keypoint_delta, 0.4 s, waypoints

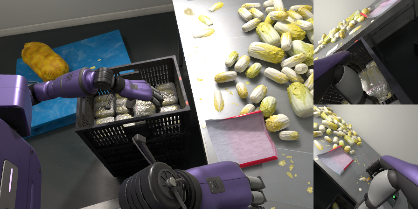R 84 708 163, 0 100 0, 97 0 25, 168, tips 26 -19 216, 37 182 218, 7 183 219, -22 184 213, -49 181 180. L -188 1108 727, 2 100 -1, -99 2 -15, 117, tips 27 -9 218, 37 -149 220, 7 -154 220, -22 -157 213, -47 -152 191. Camera 1822, -9 82 57, 99 11 0

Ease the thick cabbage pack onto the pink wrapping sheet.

R500500500500500499500500499t500500500 L500440500515499502485499498t500483500i500510500m500507499r500502500l500499500
